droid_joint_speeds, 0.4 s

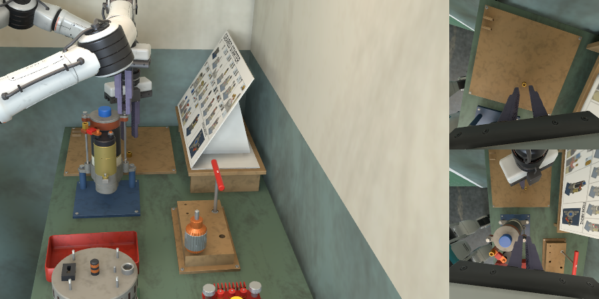R joints 111 10 -100 75 -69 90 7, 494 -20 249, 1 0 -100, 83 -56 1, 9. L joints 99 16 -122 60 -66 70 127, 587 153 77, 0 0 -100, 100 0 0, 26. Torso joints 359. Base. Camera -68 -1226 846, 52 71 -47, 82 -56 7

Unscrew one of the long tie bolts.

[-0.15, 0.02, 0.22, 0.00, -0.18, 0.14, -2.13, 1.00, 0.00, 0.00, 0.00, 0.00, 0.00, 0.00, 0.00, 0.80, 0.000, 0.000, 0.000, 0.000]
